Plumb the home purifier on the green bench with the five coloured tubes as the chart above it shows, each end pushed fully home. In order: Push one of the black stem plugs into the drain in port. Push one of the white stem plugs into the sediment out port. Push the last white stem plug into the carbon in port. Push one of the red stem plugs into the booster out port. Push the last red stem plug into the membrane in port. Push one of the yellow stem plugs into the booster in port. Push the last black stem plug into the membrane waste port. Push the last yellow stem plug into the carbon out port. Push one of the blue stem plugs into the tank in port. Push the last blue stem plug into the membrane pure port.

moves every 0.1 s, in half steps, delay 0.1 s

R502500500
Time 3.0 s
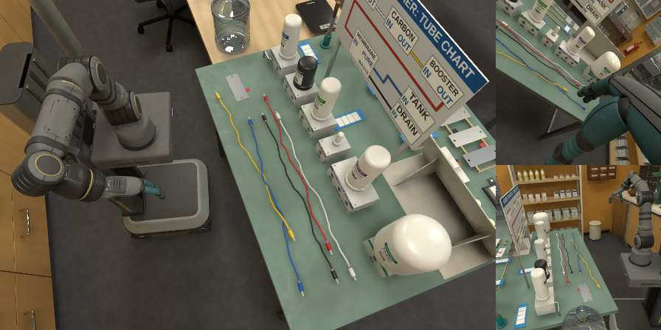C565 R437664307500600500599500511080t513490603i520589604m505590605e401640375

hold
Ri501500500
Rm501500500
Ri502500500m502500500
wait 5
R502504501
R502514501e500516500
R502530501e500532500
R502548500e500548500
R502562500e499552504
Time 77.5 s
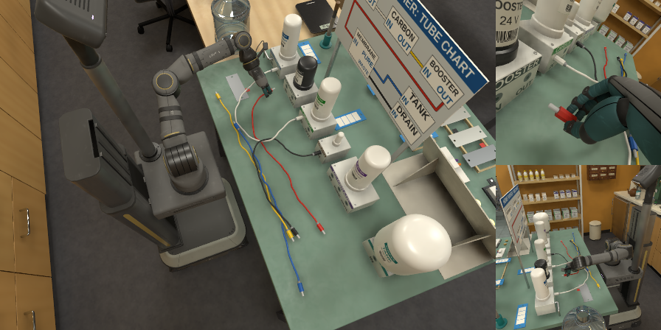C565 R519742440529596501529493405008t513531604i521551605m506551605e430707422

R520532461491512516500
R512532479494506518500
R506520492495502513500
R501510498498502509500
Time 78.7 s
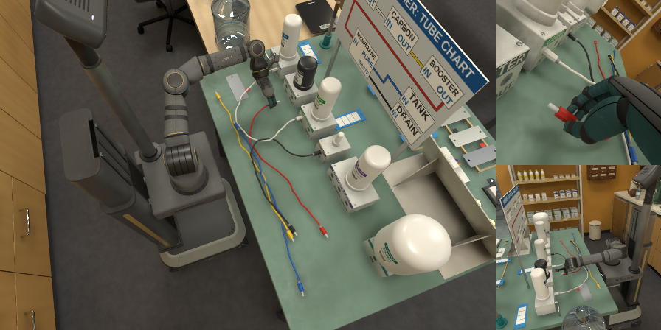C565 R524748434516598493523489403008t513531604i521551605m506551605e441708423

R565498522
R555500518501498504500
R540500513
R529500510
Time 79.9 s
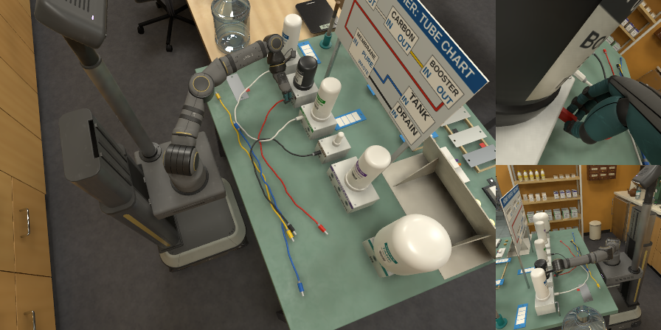C565 R537748440512599492525490404007t512531603i520552605m505551605e459712423

R507500504i497482493
R507500504t506531482m500484491
hold
hold
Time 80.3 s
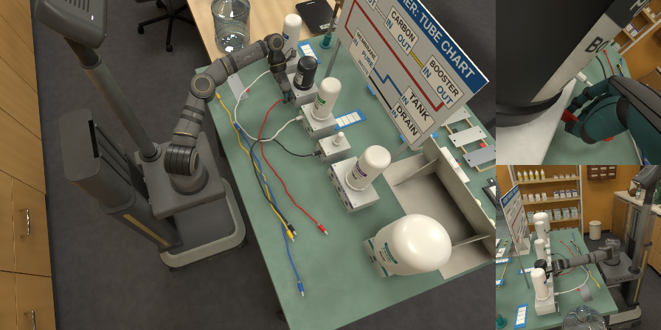C565 R537748440512599492524489404006t511531603i521551605m500550605e460712422

hold
R509502504
R513502505
R516502507
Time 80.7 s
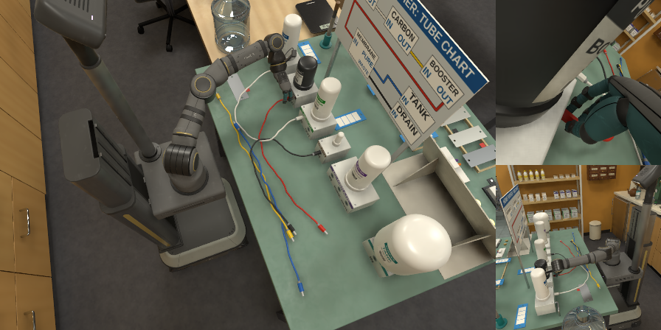C565 R538747440512599492524489404006t510532603i522551605m500550605e461712422

R516502509
R518504508
R518504508
R514504507
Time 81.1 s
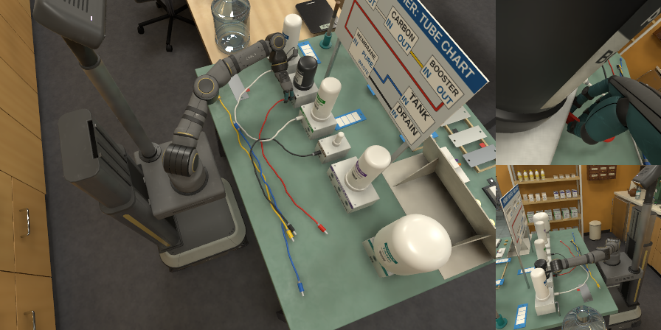C565 R539747441512599492524489404006t509533603i522552605m499551605e464713421

R507504503
R495502497e482484502
R490502492e472478502
R488502491
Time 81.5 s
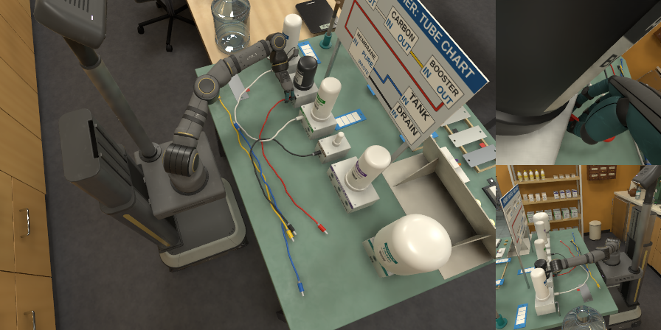C565 R539747441512599492524490404006t510532603i522551605m500551605e462711422

hold
hold
hold
hold
R499500496t504527485i494484493m504486493
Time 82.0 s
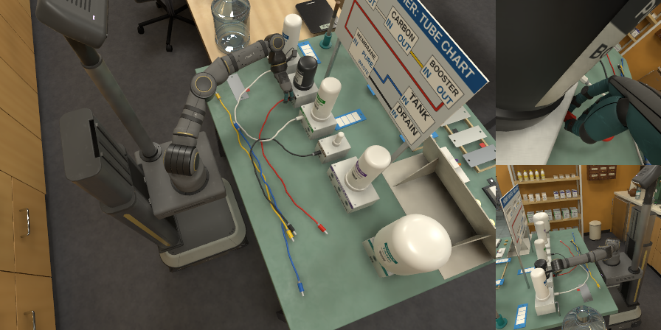C565 R538748440513599493525490404005t513533603i523551605m500549604e460710422

R501500498t502513495i495491497m504493497
Rt500495500i498501499m504503500
Rt500489502i499506500m504508501
R498494499t500488501i500507500m503509501
R494480499i499506500m503507501
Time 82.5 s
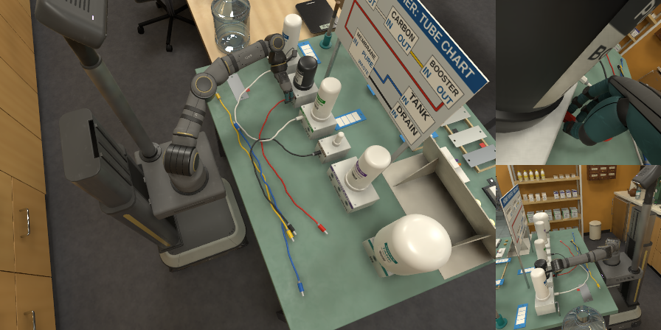C565 R538748440512599492525490404016t513526604i521555605m504554605e460710422

R482458494t500497500i499502500m502502500
R474444485500496500500
R473446461500488502500i500499500m500499500
R477458436499476504500
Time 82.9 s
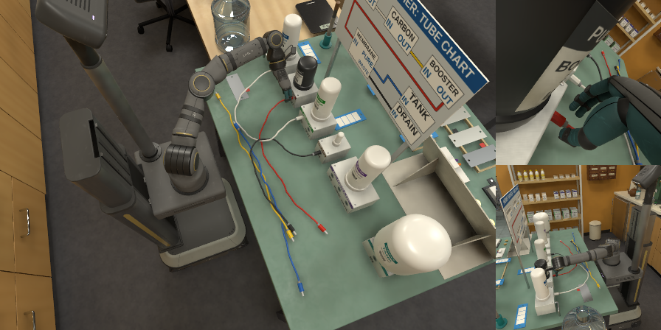C565 R535741439512599493526490404025t513520604i520558605m506558605e455706421

R487474400499462504500
R495488374497450507500
R501496352497440507500
R505500343496436507500e425408425
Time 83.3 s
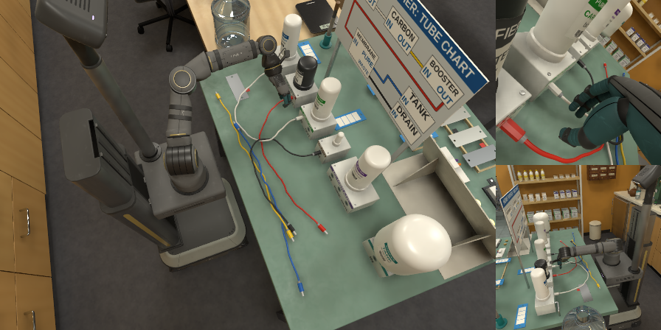C565 R533737423511599495547491412024t513521604i520558605m506558605e439694416

R509502342496434507500e446406410
R511504343496434507500
R515504345495434505500
R517502344493434506500
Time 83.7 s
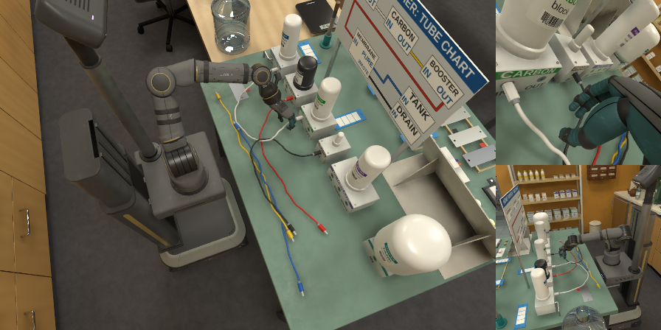C565 R534736396508600497577492437024t513521604i520558605m506558605e432678399

R522504347493434506500
R525504351493436506500
R531506351493436504500
R534504353492436502500
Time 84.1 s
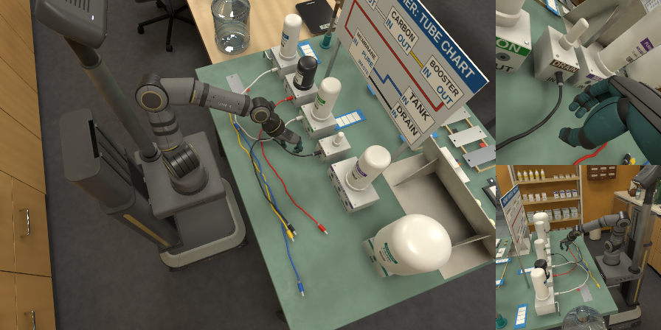C565 R538737371506600497595493471024t513521604i520558605m506558605e435667377

R540506351490436502500
R541504351490436502500
R548504351488434501500
R551502355489434498500
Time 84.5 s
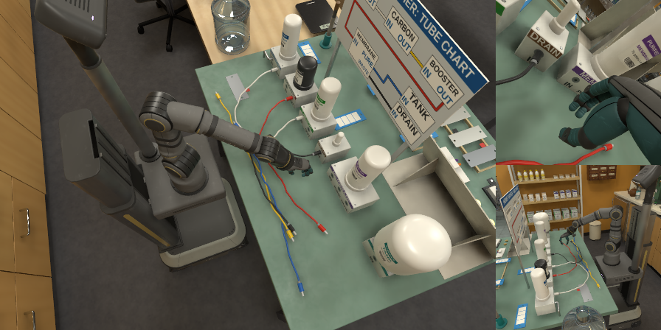C565 R544737347505600495600495508024t513521604i520558605m506558605e447665361

R555500358489432496500
R556500362491434496500e607538412
R555506374491438496500
R550514390493446497500
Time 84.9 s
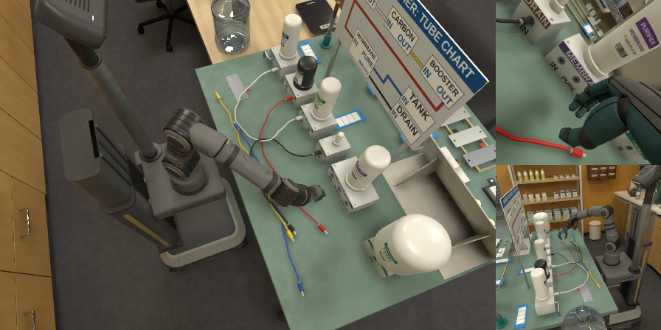C565 R554738323508599493589496546024t513521604i520558605m506558605e465671347

R545524420495460497500
R540530450496472499500
R532530478498486499500
R526522496
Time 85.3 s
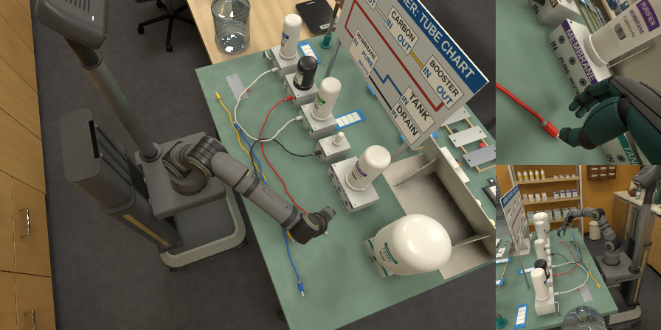C565 R561742310511599492576497565024t513521604i520558605m506558605e476680337

R515512503
hold
R502502501
hold
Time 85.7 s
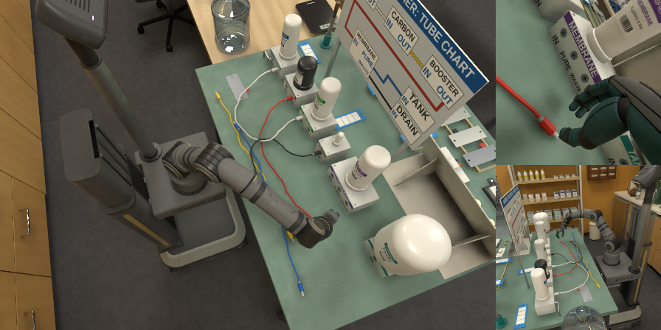C565 R564744310512599492575496566024t513521604i520558605m506558605e477681336

hold
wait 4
R505500495
R510504490
R519514477
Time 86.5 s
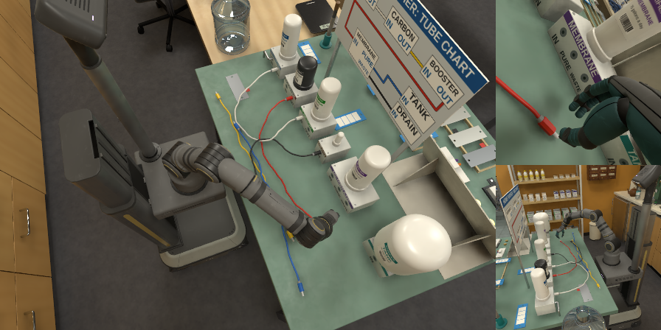C565 R564744309512599492575496566024t513521604i520558605m506558605e478682336

R528526469
R528540469
R521550477
R513548487500498498500
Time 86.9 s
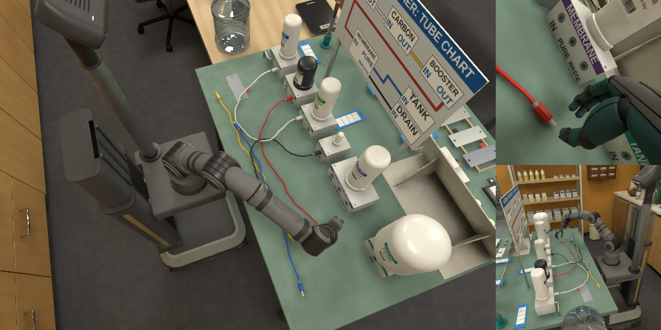C565 R568750304511599492575497566024t513521604i520558605m506558605e483688332

R507540494
R502526500
R499514502
R494504510
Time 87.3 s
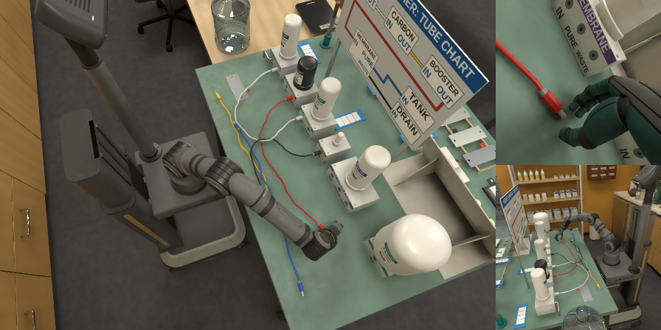C565 R569756304512599493574496567024t513521604i520558605m506558605e484690330

R487500515
R479500525
R474500529
R472502531
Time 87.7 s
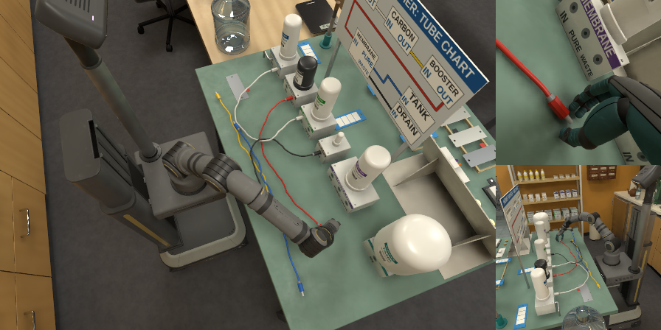C565 R566756307512599492574496567024t512521604i520558605m506558605e481686332

R476502528
R482504521
R491504512
R496504507
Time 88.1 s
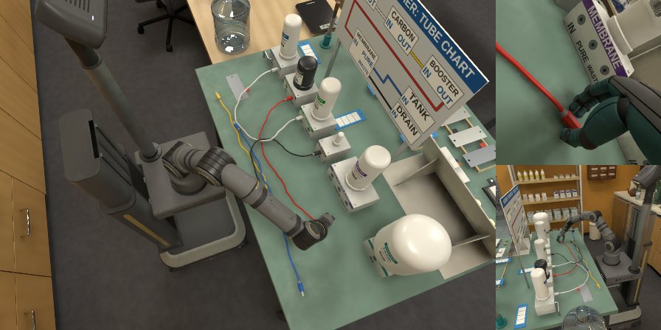C565 R563756311512599492574496567024t511521604i520558605m506558605e478683335

Rt502500501
Rt503500501
hold
Rt504500500
R500504500t503503500i500498500m500497500
Rt503505499i500499500m500498499
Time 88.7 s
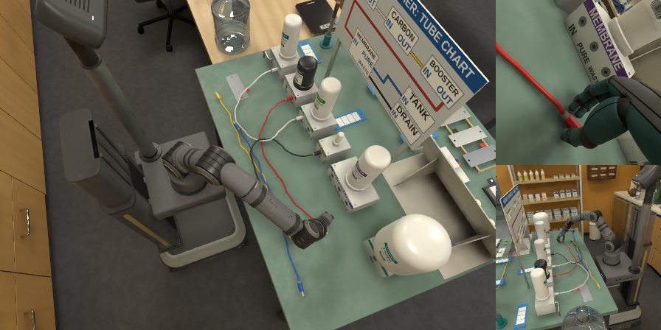C565 R562756311512599492574496567024t511521605i520558605m506558605e478682335

Rt503511497i499496499m499496498
Rt503517495i499493498m499493497
Rt502513496
Rt501512496i499493498m500494498
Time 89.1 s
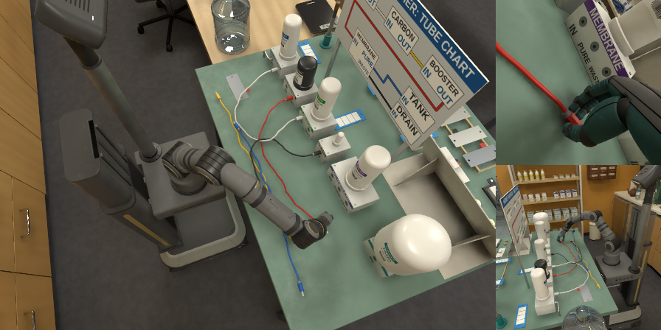C565 R562756311512599492574496567011t513530602i519554604m505553604e478683335

hold
Rt501512496m500494498
Rm500493498
Ri500493498
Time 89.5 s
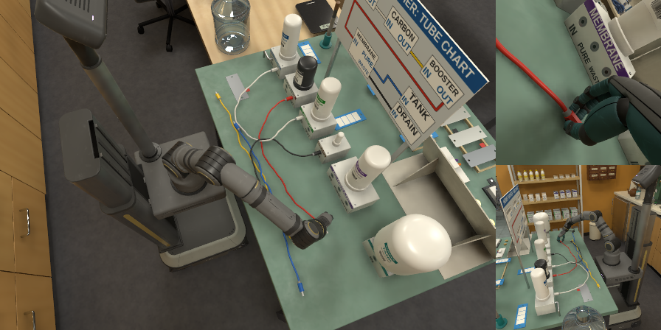C565 R562756311512599492574496567010t513531603i519554604m505553604e478683335

hold
hold
R497496505t501516494i499491498m499491497
R490490510t502517493i498490497
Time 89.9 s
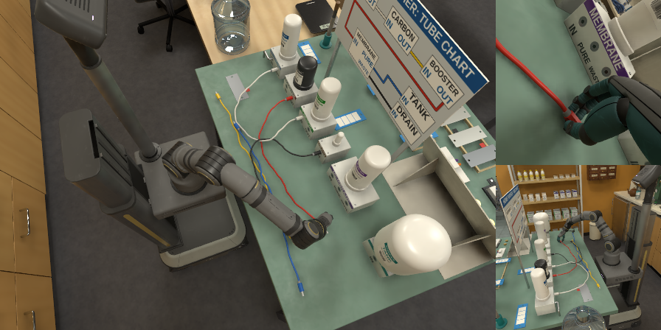C565 R562756311512599492574496567009t513531603i520553604m505553604e478682335

R483480522t502518492m499490496
R475470533499496502500t501512496i499493498m500493497
R477468542495486505500
R480472548490472509500t501514495i499492498m500492497
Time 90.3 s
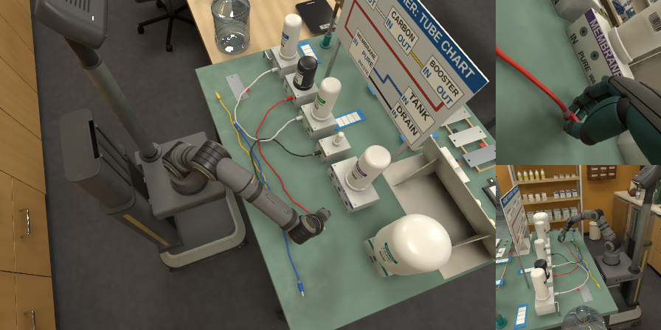C565 R559752316512599492573497569010t513530603i520553605m505552604e474678338

R488478556485456514500t502517493i499492497
R492480561479442515500t501513495i499494498m500494497
R493482567473434517500
R494482571469428515500
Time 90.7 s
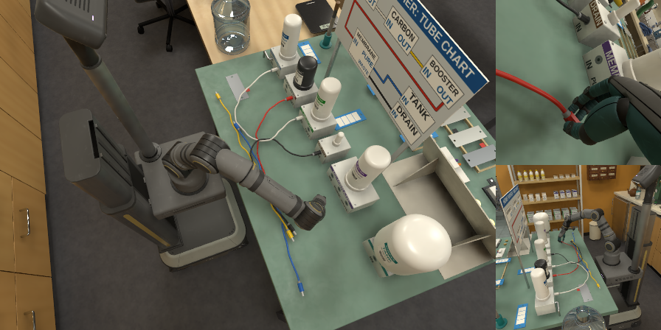C565 R557749325508598483549511586010t513530603i520552605m506552604e475677342

R494482571466428512500m499494498
R492482572465426510500
R490484572466426506500
R490484572466428502500
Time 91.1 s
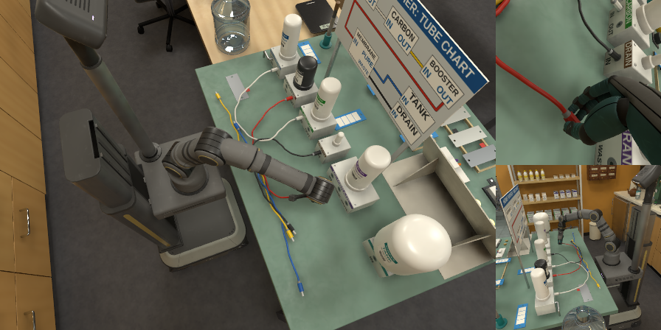C565 R555746337513594468508531595010t512530603i519552605m505552604e477677348

R493490567469432499500
R497496560472440496500
R505510548481454496500
R512520536487470497500
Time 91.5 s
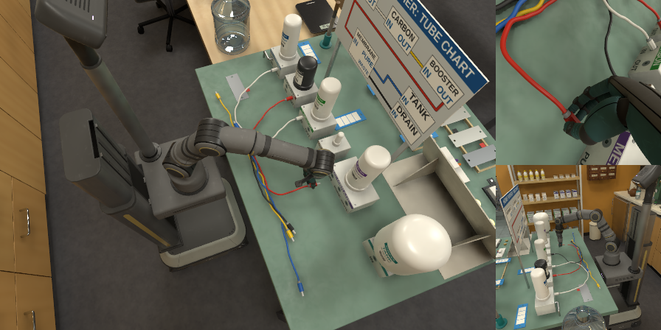C565 R555745347528587460475547585010t512530603i519553605m505552604e476675353

R513524522
R513520511496494499500
hold
hold
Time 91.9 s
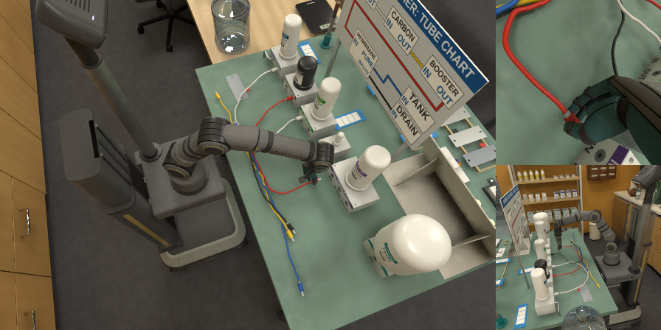C565 R557748350531586459470550581010t512530603i519553605m505552604e478676354

hold
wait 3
R508500500502500500500
R517498504501498498500
R533498509501498496500
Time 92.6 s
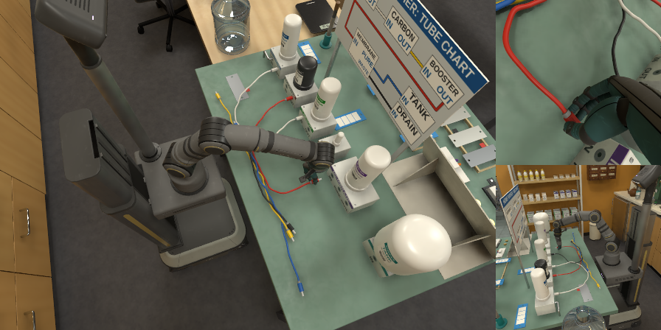C565 R558748350532586459470550581010t512530603i519553605m505552604e479676354

R544498514501498496500
R546498514501500496500
R540498513
R531498511
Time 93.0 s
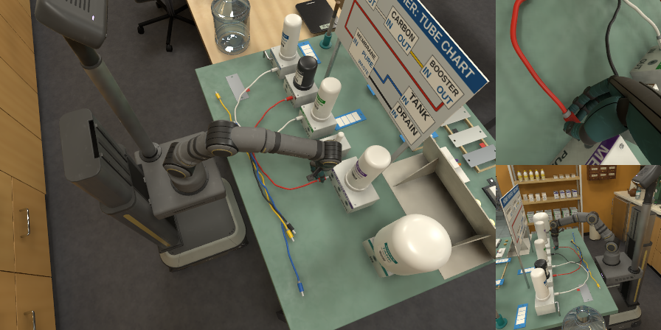C565 R566748353534585460471550582010t513530603i519553605m505552604e484680354

R525500509
R520500506
R513498503
R509498502t501514495m500492497
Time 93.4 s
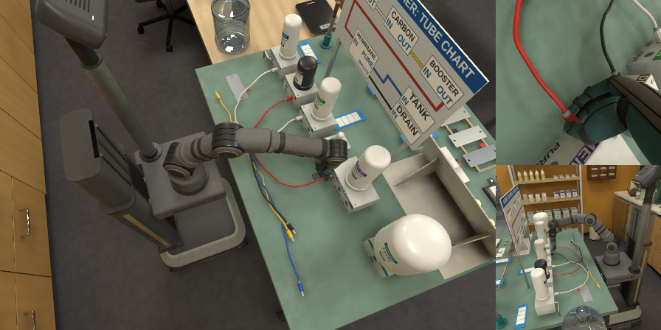C565 R569748354534585460471550582010t513530603i520553605m505553604e487683354

Rt501516494i499492498m500491496
Rt502518492i499491497m500490495
Rt502519492m499489495
hold
Rt502522489i498488496m499488494
